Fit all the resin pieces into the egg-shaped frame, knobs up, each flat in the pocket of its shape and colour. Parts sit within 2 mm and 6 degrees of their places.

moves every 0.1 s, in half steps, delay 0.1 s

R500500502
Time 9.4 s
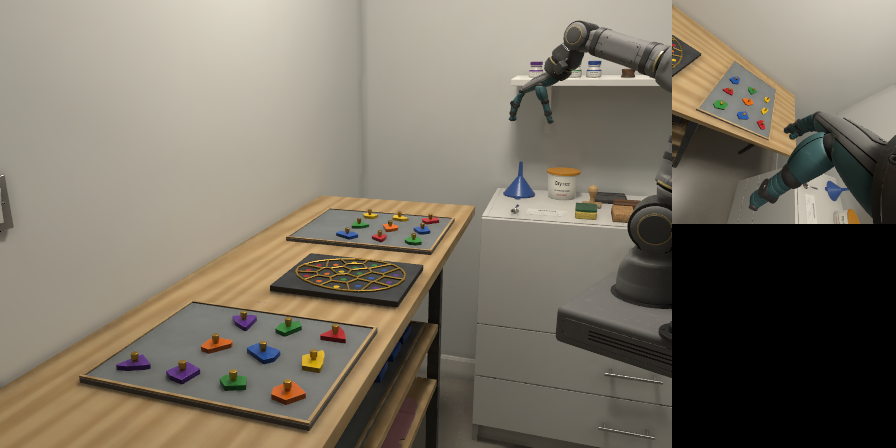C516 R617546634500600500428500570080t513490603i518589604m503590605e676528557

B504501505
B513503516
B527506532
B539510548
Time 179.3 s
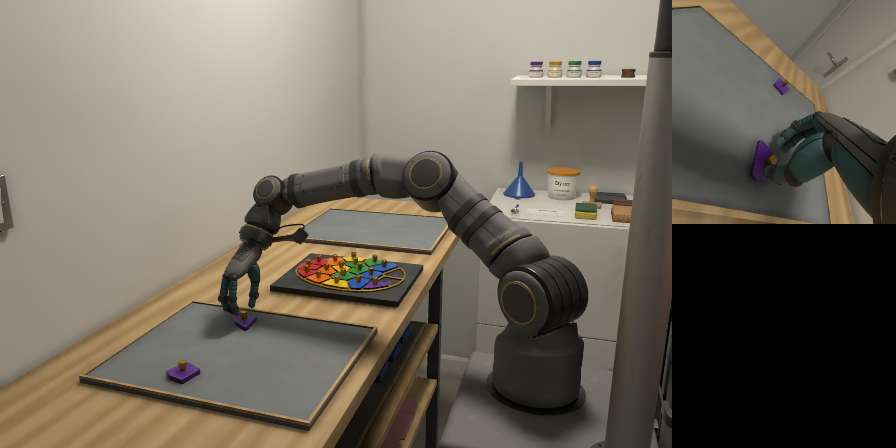C516 R454617518500600500436500423025t513520604i520559605m506558606e540558512

R500514500t500504500i500495500m500494500
R500510500t500504500i500495500m500494500
Rt500504500i500495500m500494500
Rt500504500i500495500m500494500
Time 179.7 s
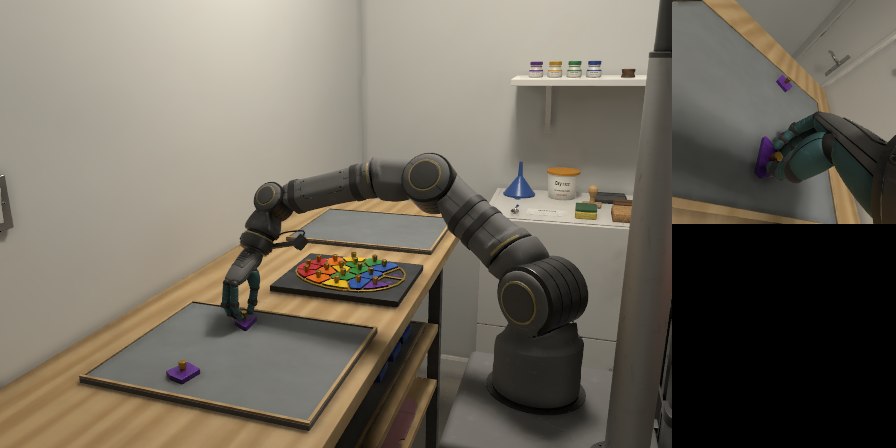C516 R454620518500600500436500423014t513525604i520553605m506551606e540558512

Rt500504500i500495500m500494499
Rt499500500i500495500m500499499
Ri500494500
Rt500503499i500496500m499498499
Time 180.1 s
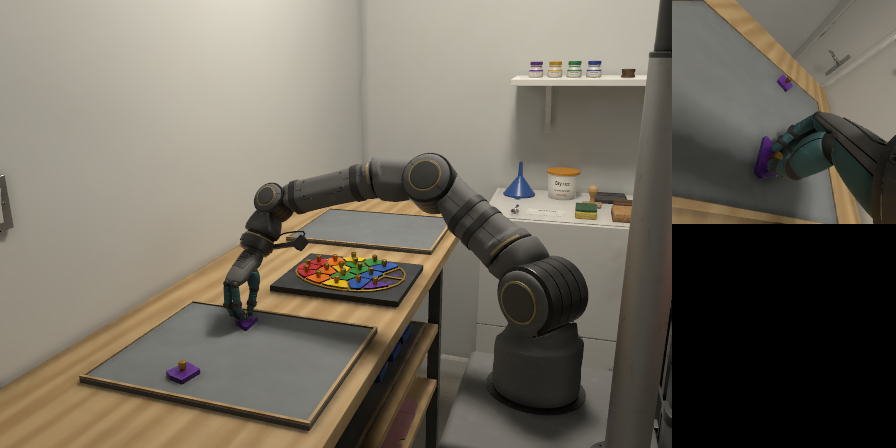C516 R454620518500600500436500423008t513526605i520547606m506547606e540558512

Rt501508498i500499499m499495499
R500496500t501511497i499498498m499494498
R500486500
R500470500500502500500i499496499
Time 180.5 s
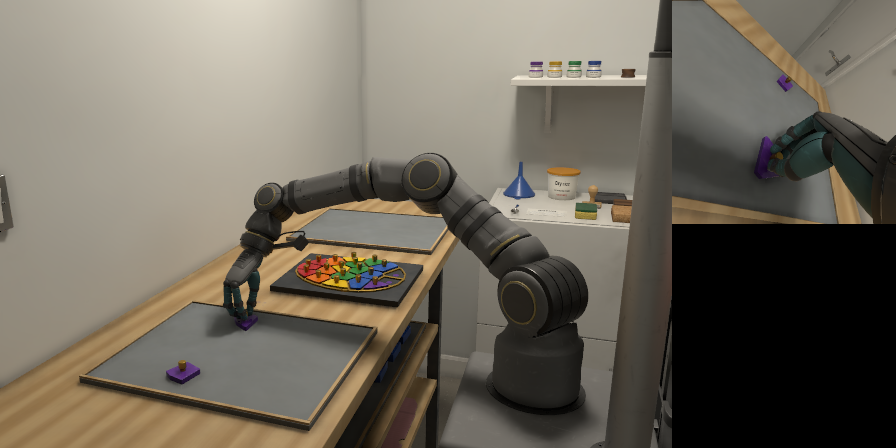C516 R454619518500600500436500423005t513528604i520546605m505546606e540558512

R504452504500506500500
R511440507500514500500i499495498
R524448518498532500500
R539466528496552500500
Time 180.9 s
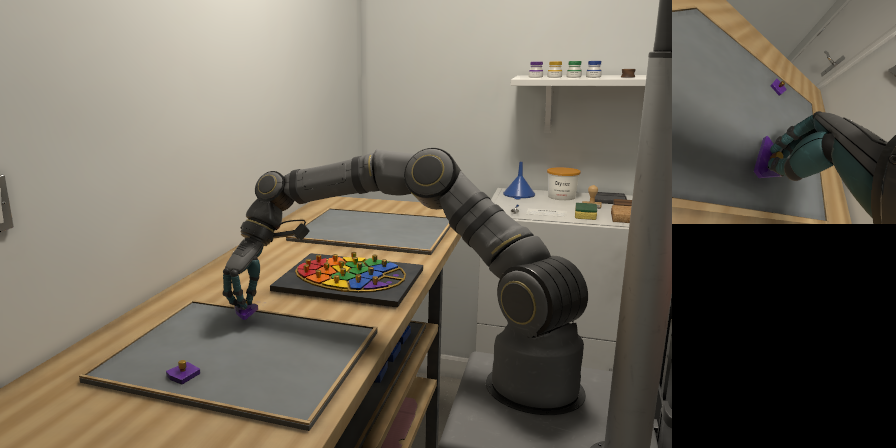C516 R455611519500600500432500427004t513528604i520545605m505546606e544553511

R552486539496570500500m500494497
R559494542496578500500t500510497
R561498544496584498500t500512497i498495498
R563500546494584499500
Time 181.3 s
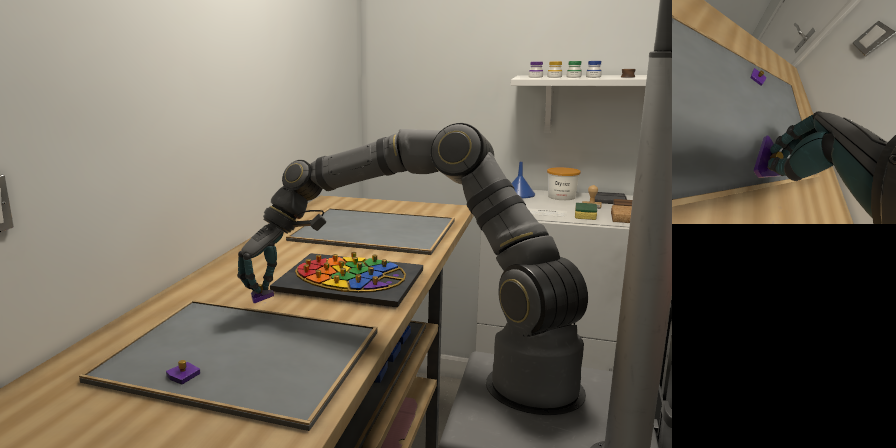C516 R463608524499600498411499455004t513528604i520545605m505545606e554544507

R563500546494584497500
R563500546496584496500
R561498544496584496500
R561498544496584496500
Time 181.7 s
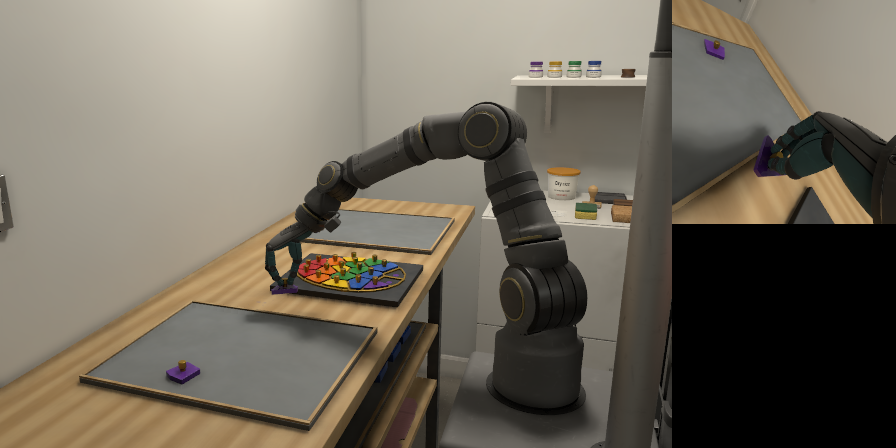C516 R475609533499600495401500512004t513529605i519546605m505546606e563533494

R561498546495584494500
R561500546493584495500
R559500544493584495500
R561500544495584492500
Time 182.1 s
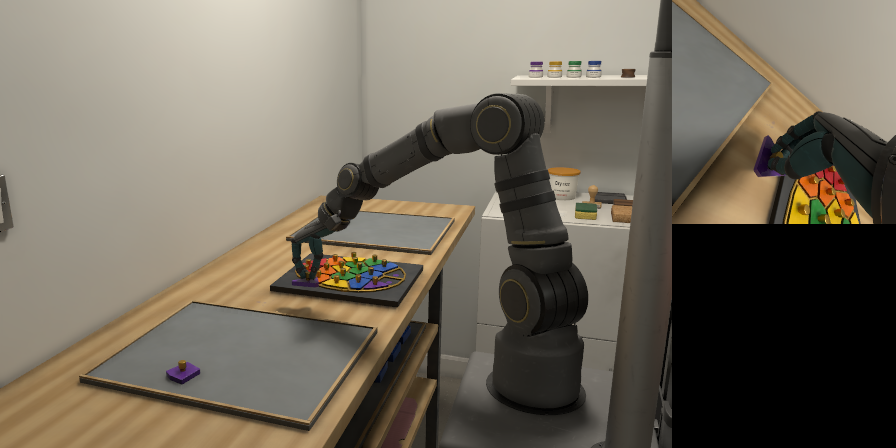C516 R486609541498600492420503560004t513529605i519546605m505546606e564529485

R561498544495584490500
R561498546495584490500
R561500548495584490500
R561500548495584490500
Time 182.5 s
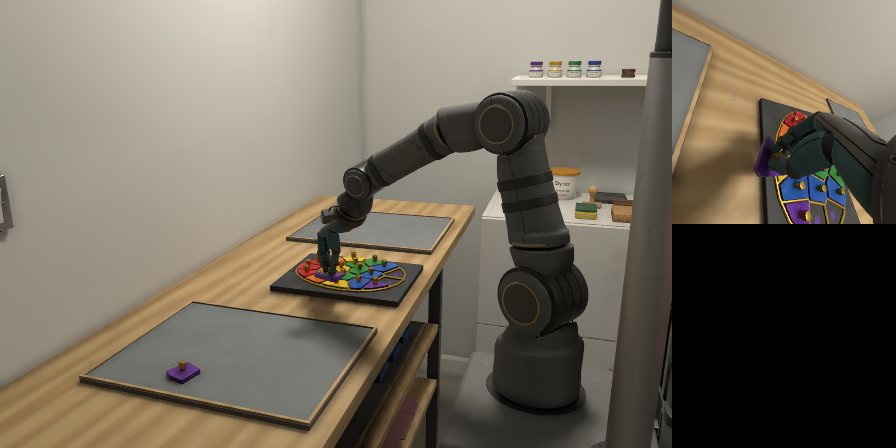C516 R496608548497599489454508589004t513529605i519546605m505546606e564529482

R561500546493584489500
R561500546493584489500
R561500546493584487500
R561500546493584487500
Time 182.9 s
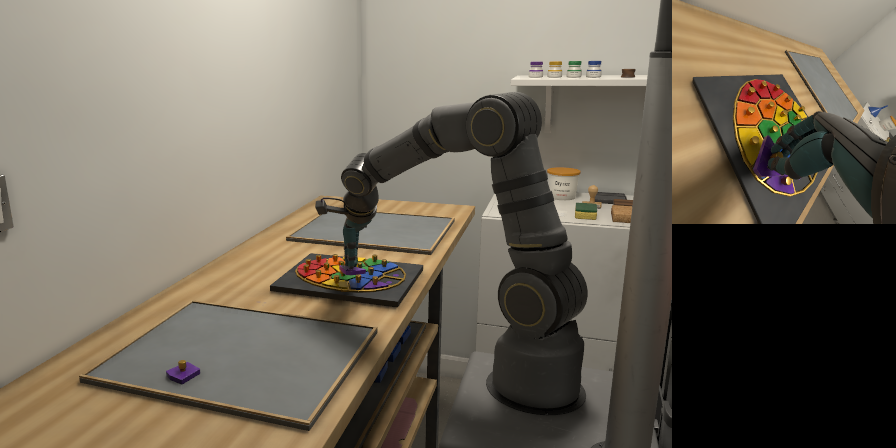C516 R508608557496599486511514598004t513529605i519546605m505546606e560531485

R561500546493584487500e468524545
R561500546493584487500
R561500546492584485500
R559502544492582485500
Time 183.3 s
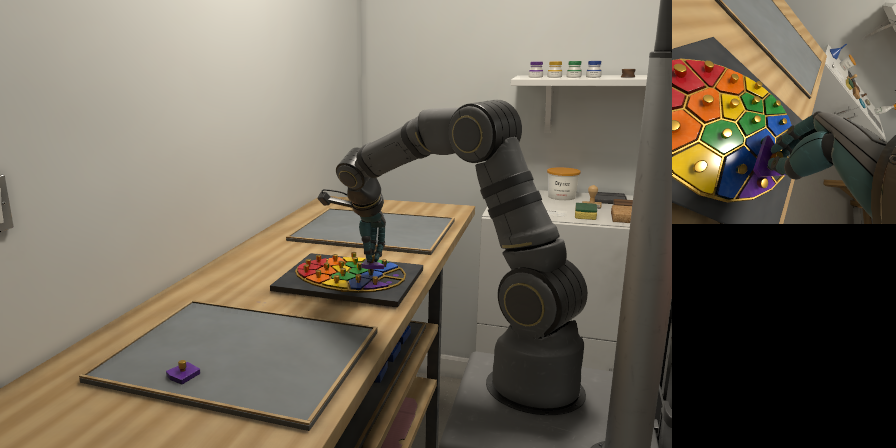C516 R517608564495599484554516582004t513529605i519546605m505546606e556534491

R557510543493576487500
R550518537493568487500
R537524528495550490500
R522526516497532494500
